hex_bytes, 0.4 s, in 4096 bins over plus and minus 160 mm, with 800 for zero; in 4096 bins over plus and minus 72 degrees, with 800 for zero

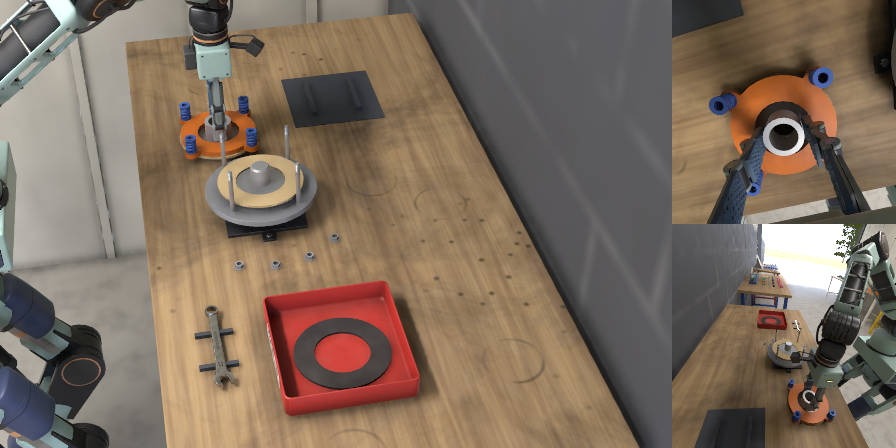R -235 1189 1781, -1 100 0, 20 0 -98, 51. Base. Camera 1231, 0 63 78, 100 1 0

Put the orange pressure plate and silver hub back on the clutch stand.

80080387A800800800A1C800800800
